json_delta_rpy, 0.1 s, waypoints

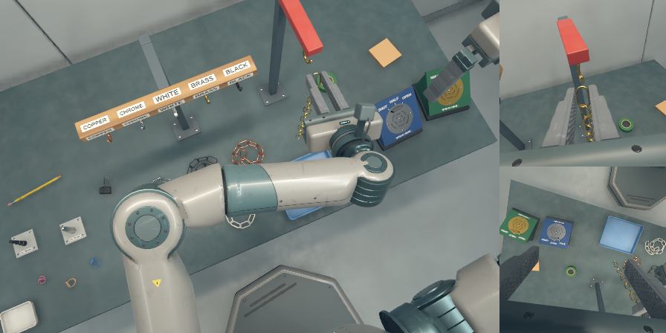R 405 -473 1357, 0 0 -100, 0 100 0, 128. L 562 -298 1247, 85 -28 -44, -31 -95 0, 19. Camera 313 2 1984, 22 -12 -97, -52 -86 -1

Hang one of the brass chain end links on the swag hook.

{"right": {"position": {"x": 0.0, "y": 0.3, "z": 0.1}, "rotation": {"roll": -0.1, "pitch": -0.1, "yaw": 0.0}}, "left": {"position": {"x": 0.3, "y": 1.0, "z": 0.5}, "rotation": {"roll": 0.3, "pitch": 0.2, "yaw": -0.1}, "grip": 0.00}}
